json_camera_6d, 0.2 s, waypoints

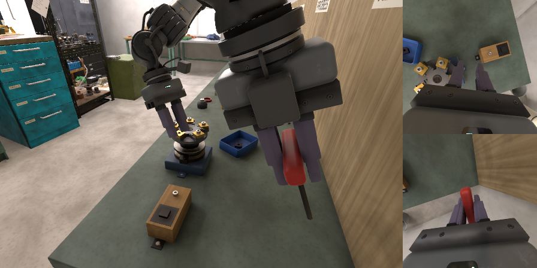R 104 37 231, 39 84 37, 88 -21 -43, 21. L -59 -11 535, 35 92 16, -67 36 -64, 30. Base. Camera 424, 1 -87 -50
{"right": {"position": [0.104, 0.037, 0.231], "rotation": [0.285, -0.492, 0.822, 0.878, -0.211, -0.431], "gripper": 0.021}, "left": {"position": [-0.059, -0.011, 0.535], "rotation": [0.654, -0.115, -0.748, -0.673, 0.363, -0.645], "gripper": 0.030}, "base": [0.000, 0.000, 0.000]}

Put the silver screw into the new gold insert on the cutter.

{"right": {"position": [0.104, 0.037, 0.230], "rotation": [0.285, -0.493, 0.822, 0.878, -0.210, -0.430], "gripper": 0.000}, "left": {"position": [-0.059, 0.009, 0.500], "rotation": [0.581, -0.072, -0.811, -0.758, 0.315, -0.571], "gripper": 0.030}, "base": [0.000, 0.000, 0.000]}
